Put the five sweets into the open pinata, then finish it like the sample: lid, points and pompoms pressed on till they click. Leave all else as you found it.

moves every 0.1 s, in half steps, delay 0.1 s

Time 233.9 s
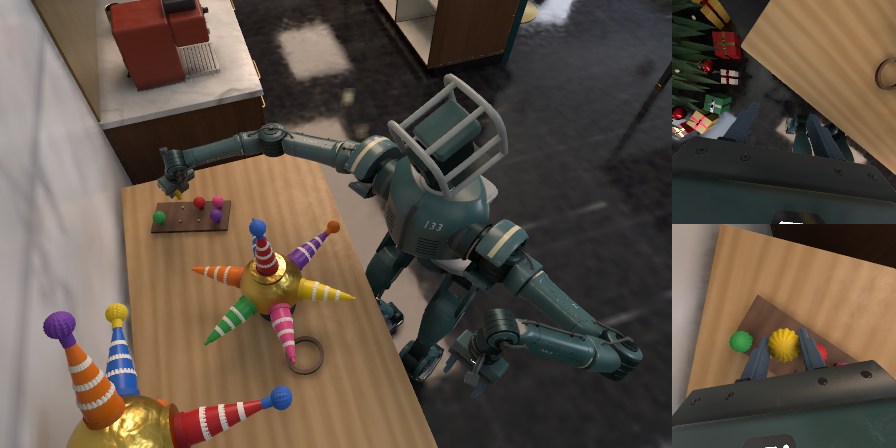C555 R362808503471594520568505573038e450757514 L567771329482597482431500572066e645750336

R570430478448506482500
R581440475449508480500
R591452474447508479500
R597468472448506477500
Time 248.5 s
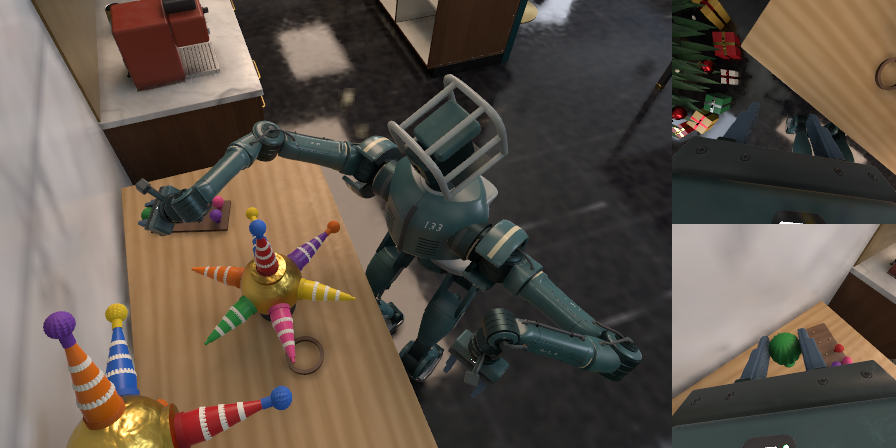C555 R379737422428561532518472594038e451721472 L567771329482597482431500572066e645750336

R555494400520462472500
R555502400522460478500
R551512407521462484500
R546518420518466489500
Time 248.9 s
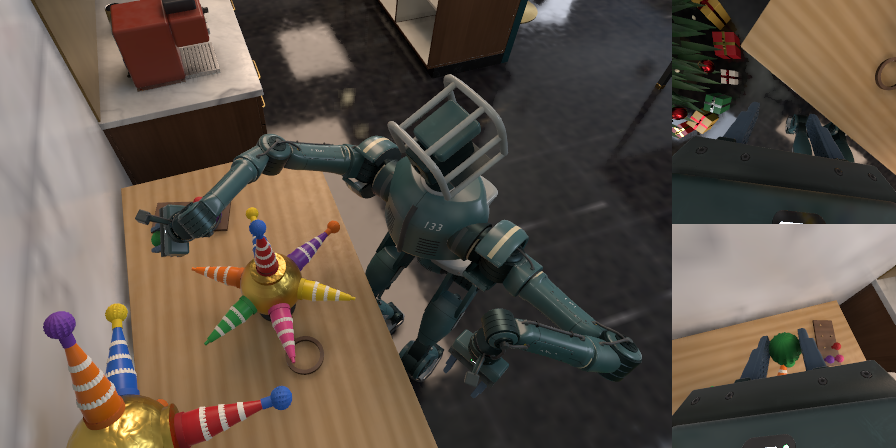C555 R391736402432570522486457589038e456718458 L567771329482597482431500572066e645750336

R534518441513474494500
R522514462509484496500
R510508483504492498500
hold
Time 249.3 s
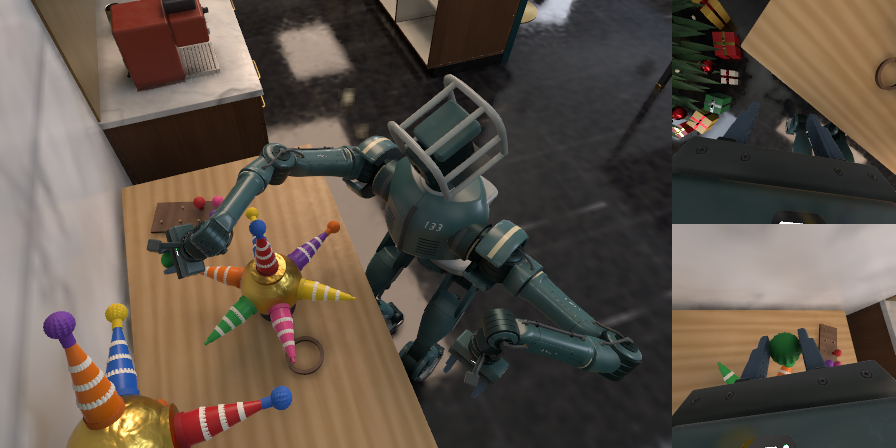C555 R397739391432571518470451582038e459719450 L567771329482597482431500572066e645750336

hold
hold
hold
B499503500
B496509500
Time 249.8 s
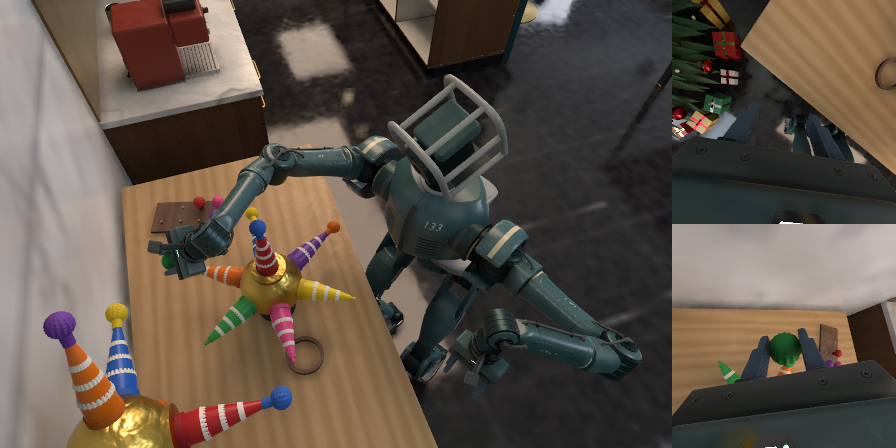C555 R397739391432571517469451581038e459719450 L567771329482597482431500572066e645750336

B492517499
B488524498
B486530498
B484533498
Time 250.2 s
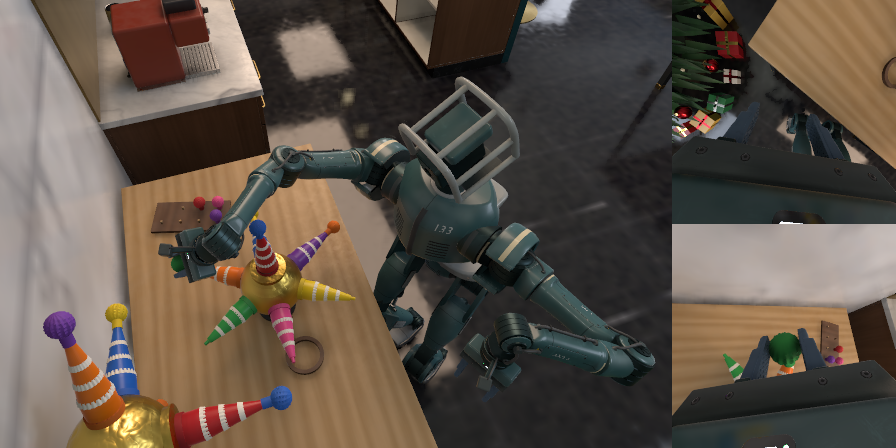C555 R405739388432571517469451582038e465719448 L574771326482597482431500572066e651750334

B484535498
B483535498
B484533498
B486530498
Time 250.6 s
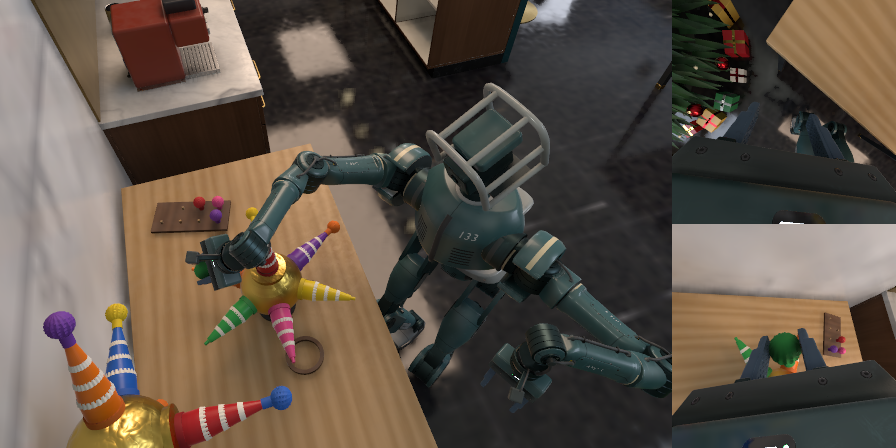C555 R419739383432571518470451582038e480719443 L589771321481597482431500573066e665750328

B488525498
B491519499
B494511500
hold
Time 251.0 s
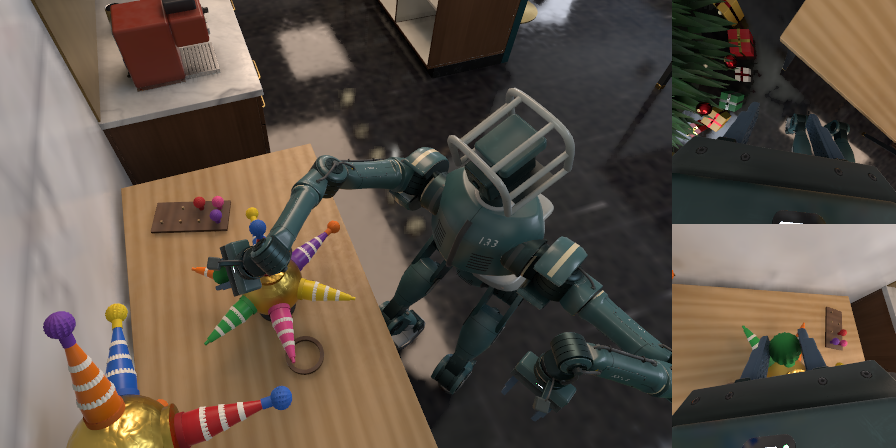C555 R430739380432571518470451582038e491719439 L599771317481597482432500573066e676750323

hold
hold
hold
hold
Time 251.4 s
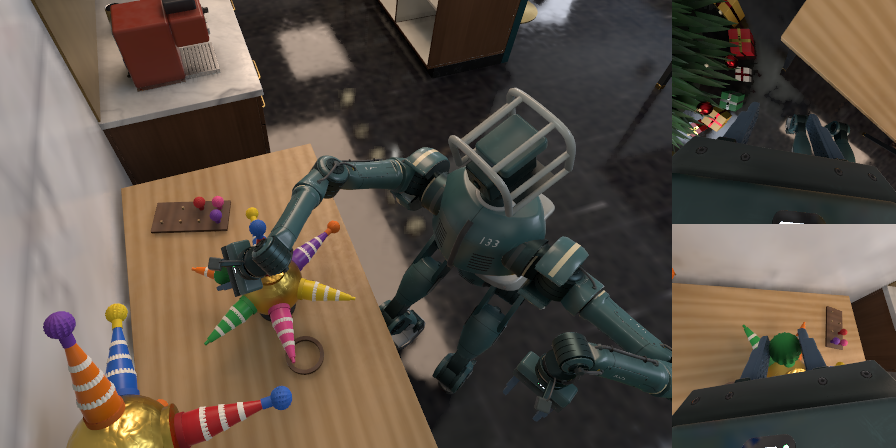C555 R429739380432571518470451582038e492719439 L599771317481597482432500573066e677750323

R508506486504494500500
R517516470509486500500
R532534447516476500500
R541548434521468503500
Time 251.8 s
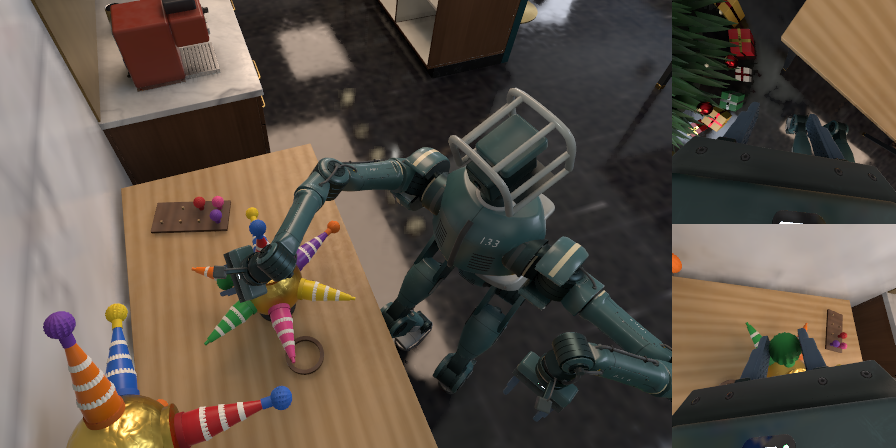C555 R432741376431570517465447578038e493719437 L599771317481597482432500573066e677750323

R548560426528462507500
R549566429531462510500
R546570434533464514500
R545572440536466518500
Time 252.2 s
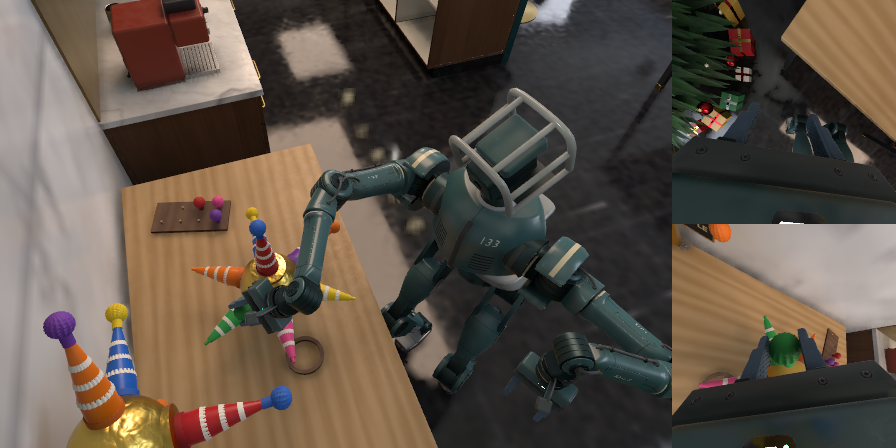C555 R442754362423563512451431554038e495723431 L599771317481597482432500573066e677750323

R543572444537470520500
R543572448537472523500
R542572453538476526500
R542572457539478529500
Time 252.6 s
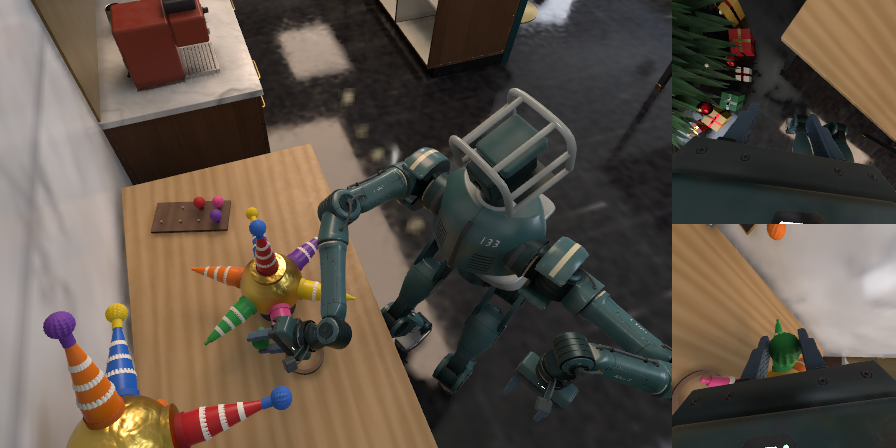C555 R451769350412547509455413523038e499729421 L599771317481597482432500573066e677750323

R544574458535484528500
R547580457530488524500
R550584459523492517500
R551586462514494512500e549586456
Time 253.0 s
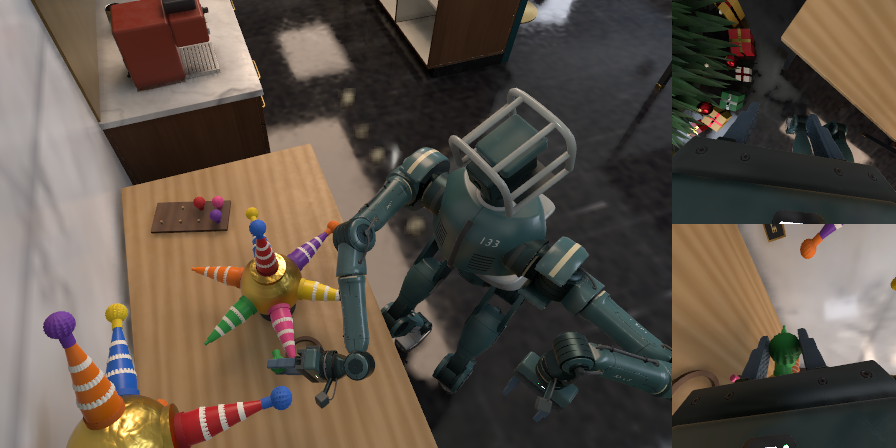C555 R460785342404528508472404497038e508741409 L599771317481597482432500573066e677750323

R547580469506498506500e545586468 Le502500501
R541572479e541574475
R529550493
R516530504
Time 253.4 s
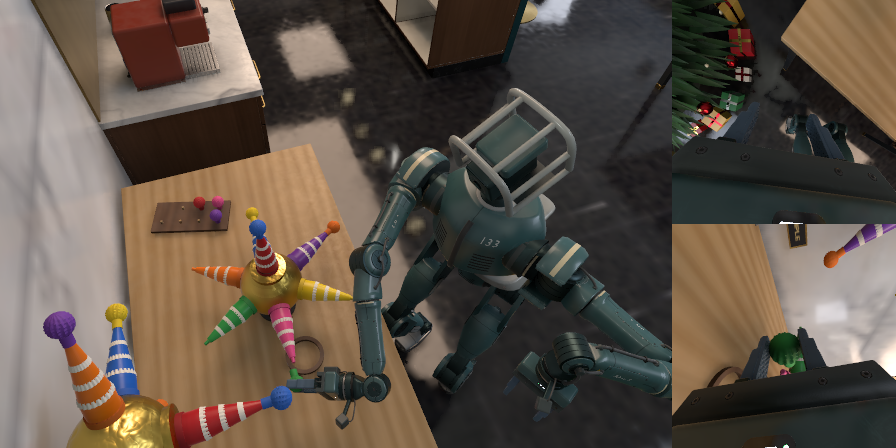C555 R469801336403524508475403492038e518758401 L599771317481597482432500573066e677750323

R503512506
R498504503
hold
hold
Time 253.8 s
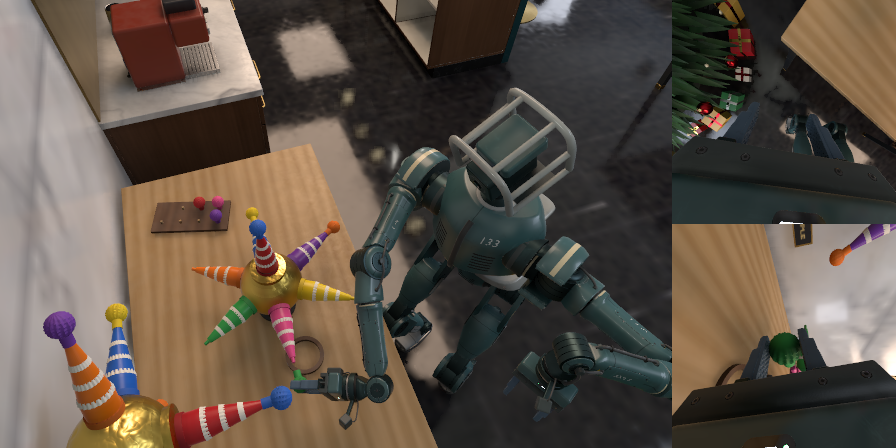C555 R470804337403524508475403492038e519760401 L599771317481597482432500573066e677750323

R500498504502500501500
R497498510
R494500515503498502500
R495500518503498502500
R496498516
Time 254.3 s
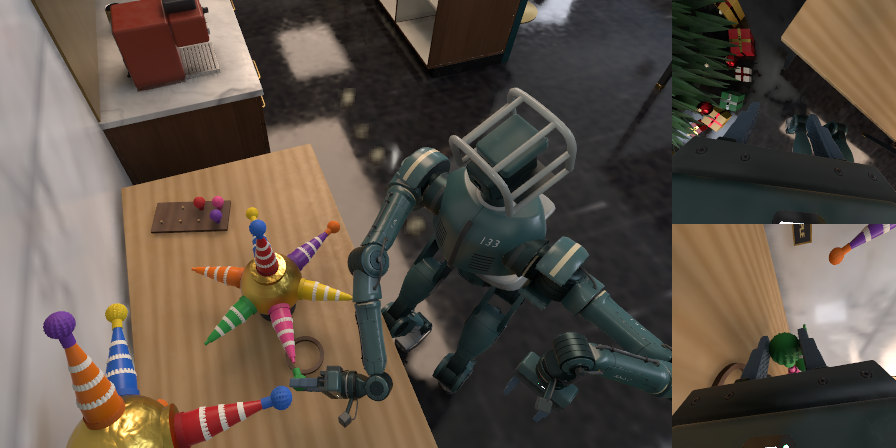C555 R470803339403523508476403491038e517758402 L599771317481597482432500573066e677750323

R497498510503500499500
R497500505
hold
hold
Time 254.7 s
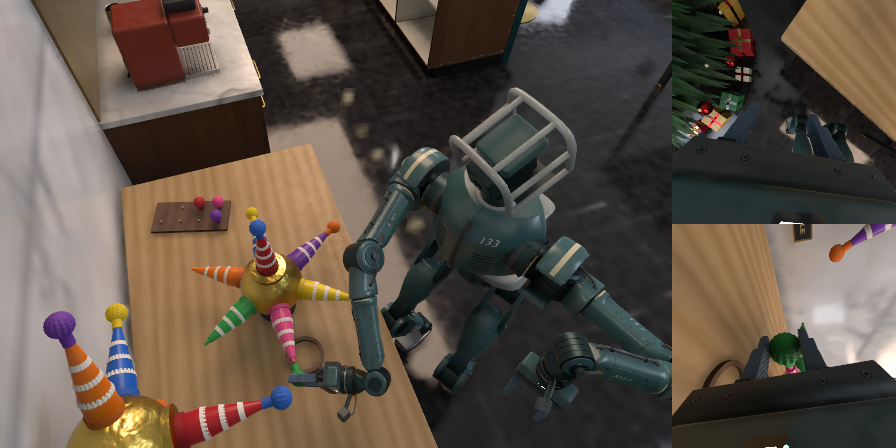C555 R469803341403523508476404489038e514757403 L599771317481597482432500573066e677750323

hold
R501500503
R500500504500498500500
R498500508
R497500510
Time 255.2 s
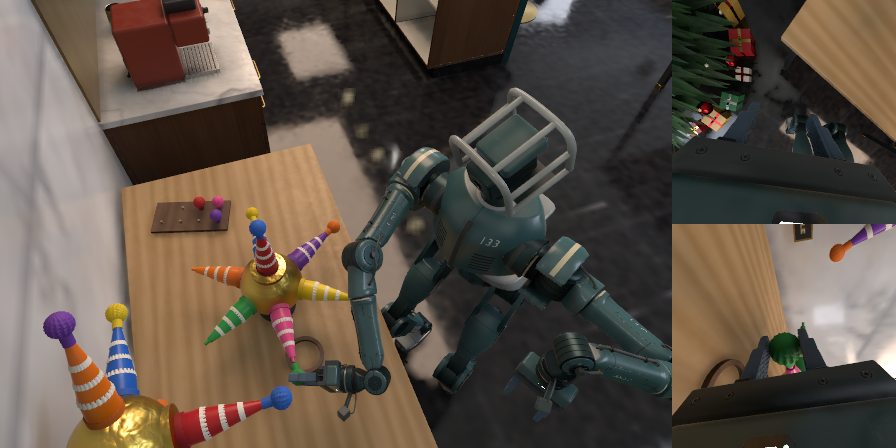C555 R469803342403523507476404489038e514756404 L599771317481597482432500573066e677750323

R497500510
R498500508
hold
hold
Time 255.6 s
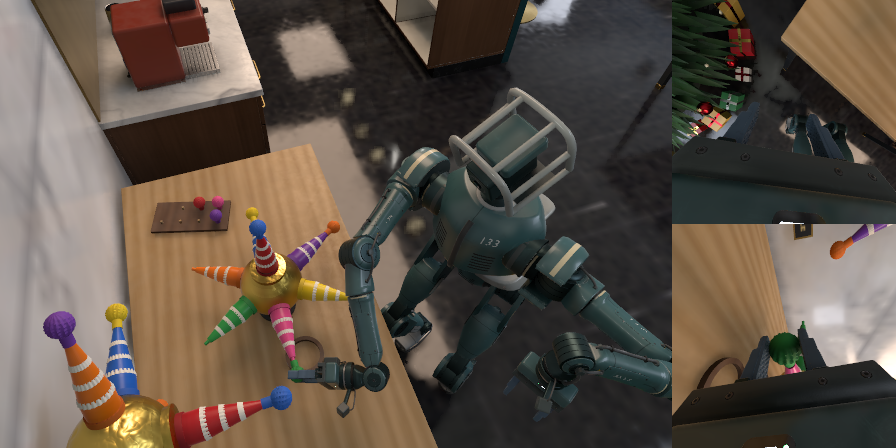C555 R468803344403523507476404489038e512755405 L599771317481597482432500573066e677750323

R500500500
hold
R499500502500500500506
R498500508
R495500513
R495500518
R495500518
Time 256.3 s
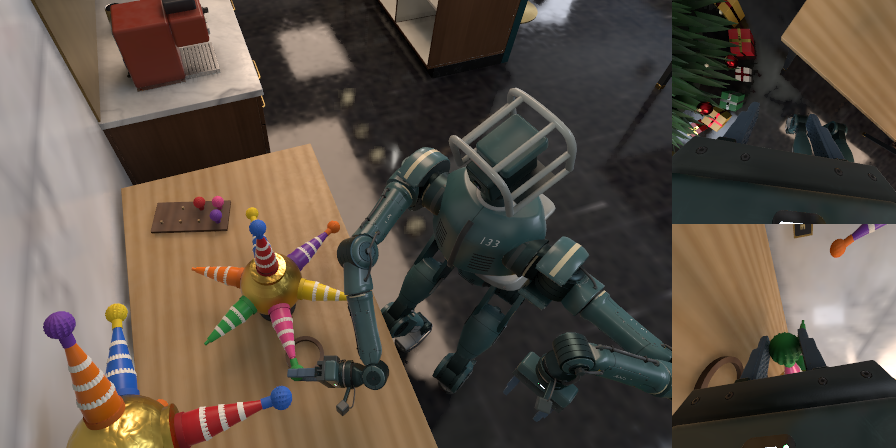C555 R468803345403523507476404489038e510754406 L599771317481597482432500573066e677750323

R495500518
R495500518
R495500518
hold
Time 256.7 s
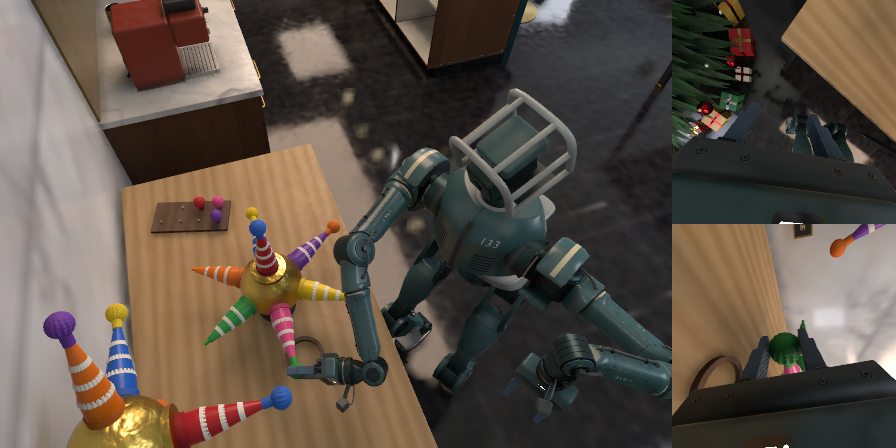C555 R468803346403523505476404489038e508752407 L599772316481597482431500573066e677750323

hold
hold
R496500511500504500500
R499500506500502500500
R499500502
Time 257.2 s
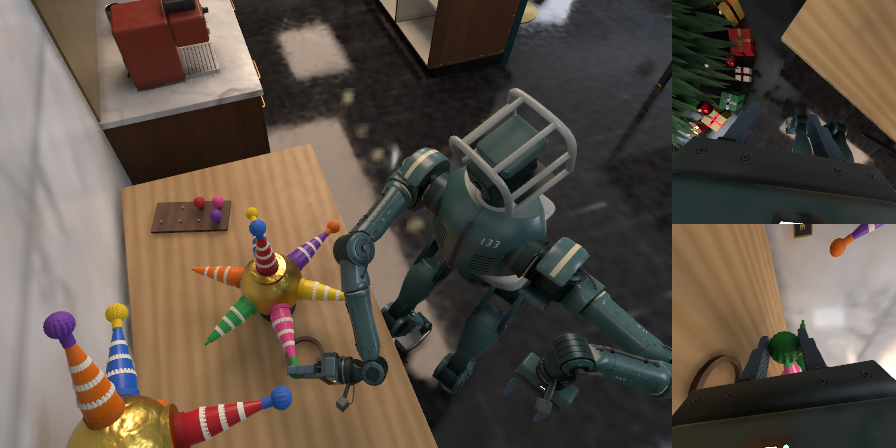C555 R468803346403523505476403489038e508752407 L599772317481597482432500573066e677750323

R500500500500500500500
R501500498
hold
hold
hold
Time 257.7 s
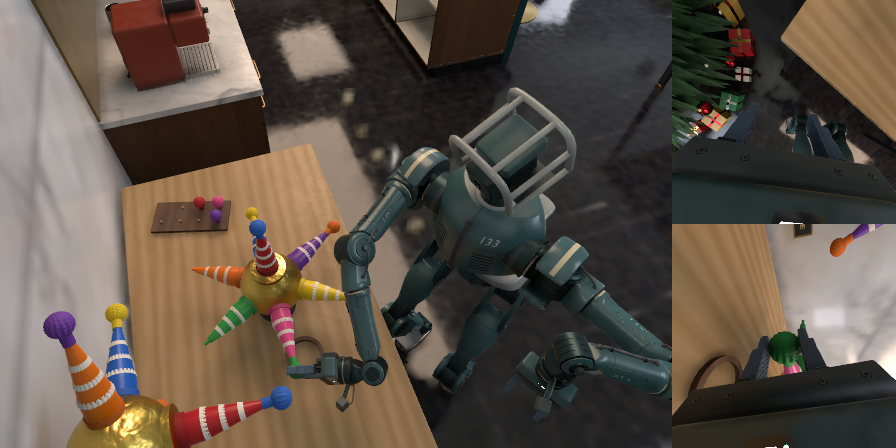C555 R468803346403523505476403489038e509753407 L599771317481597482432500573066e677750323

hold
R502500497502498501512
hold
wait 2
R509498500
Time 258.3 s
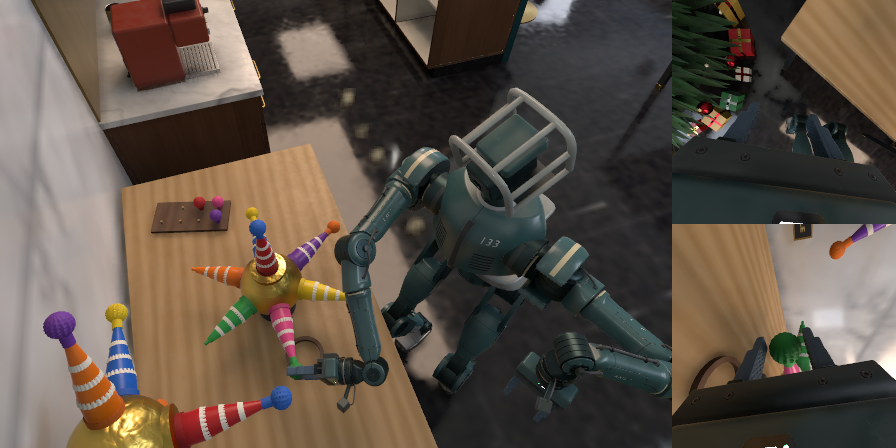C555 R468803345403523504477403488050e509753407 L599771317481597482432500573066e677750323

R526494498
R542490498
R553486500
R549478516497500498500
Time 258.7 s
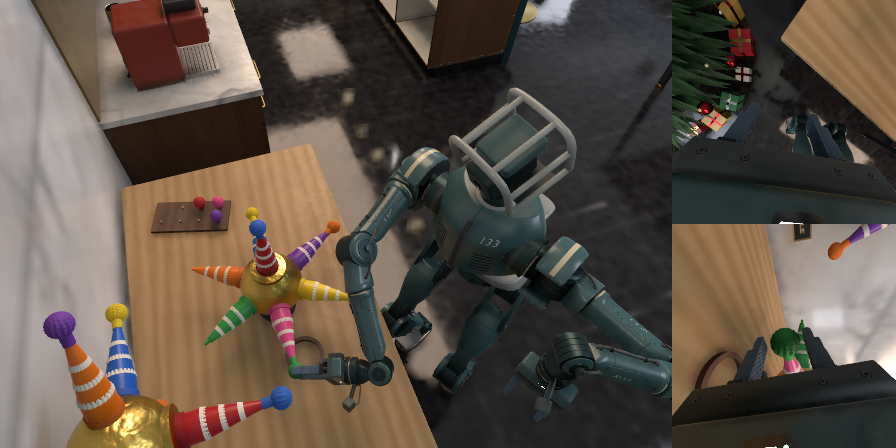C555 R473802345403523504477403488050e510752406 L599771317481597482432500573066e677750323

R536466543493502496500
R519456568486502492500
R510452585478502486500e443420565
R502452595469506478500
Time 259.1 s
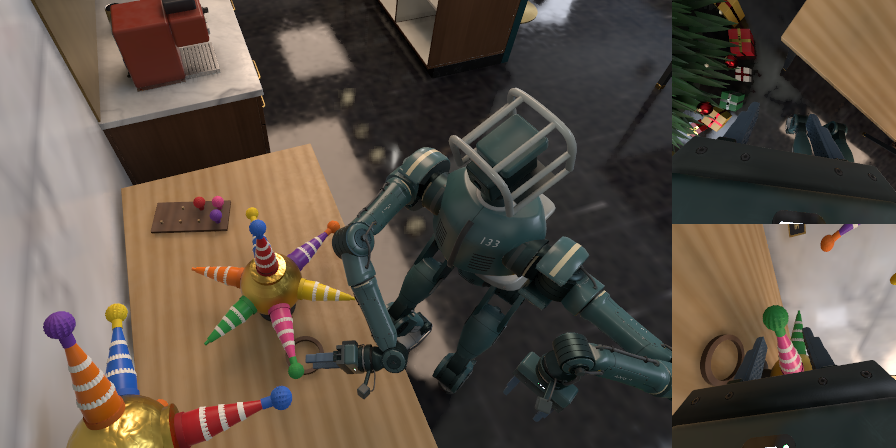C555 R481796353403526503474404493050e506743410 L599771317481597482432500573066e677750323

R498454598461508471500e437422600
R496456598457510470500e442430612
R493458599456514469500
R489460602457516467500
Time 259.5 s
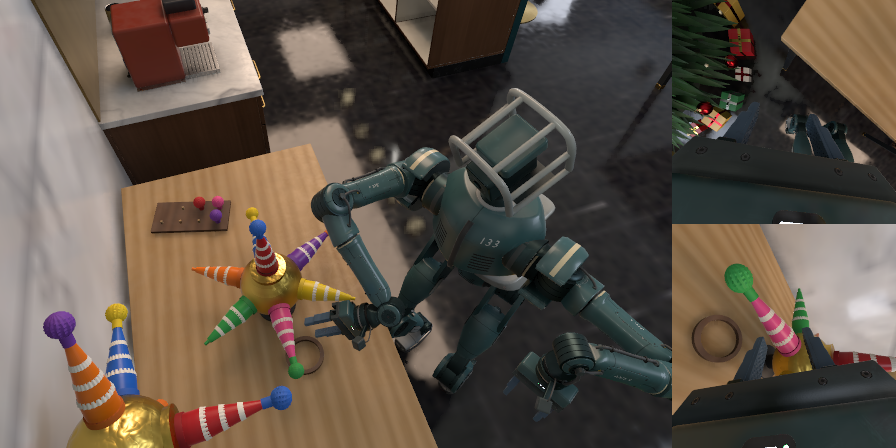C555 R481786373410543498458411517050e494727429 L599771317481597482432500573066e677750323

R485462601458518468500
R482464602462522470500
R479466603464524471500
R477468604465524472500
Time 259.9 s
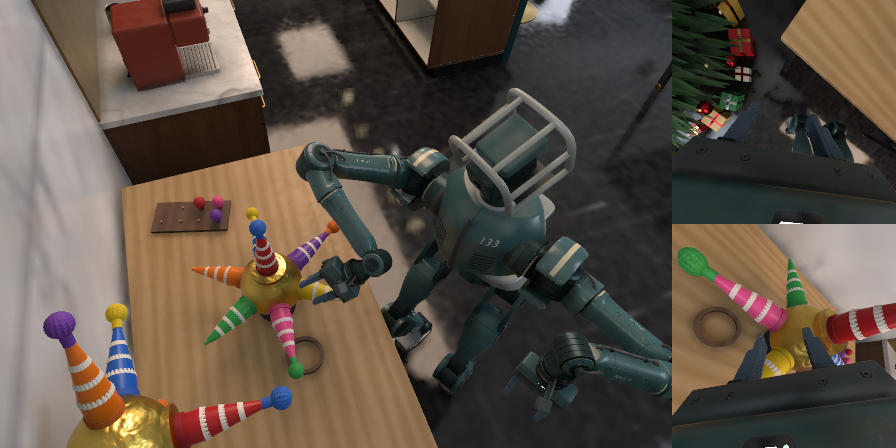C555 R478778393421561493444432547050e484723459 L599771317481597482432500573066e677750323

R474472605468526471500
R470476604470528472500
R466480602473528474500
R462484602475530475500
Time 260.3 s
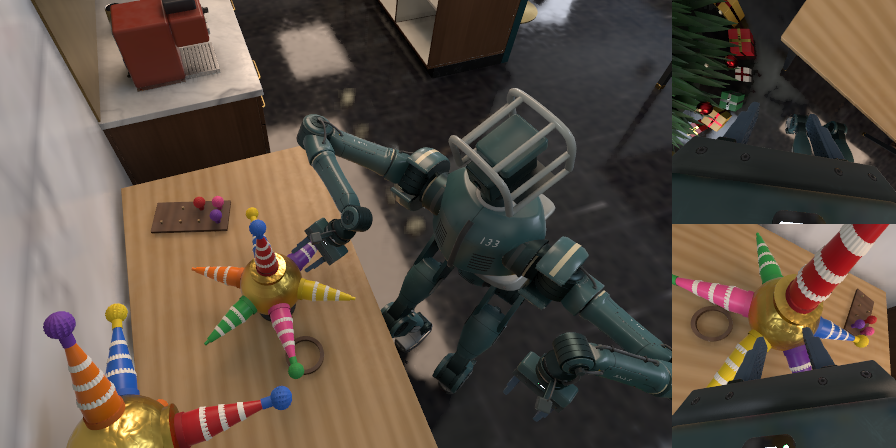C555 R472772415434574490443458570050e484730491 L599771317481597482432500573066e677750323

R457488602477532476500
R453492602480534478500
R451498601482534479500
R446504598484536480500
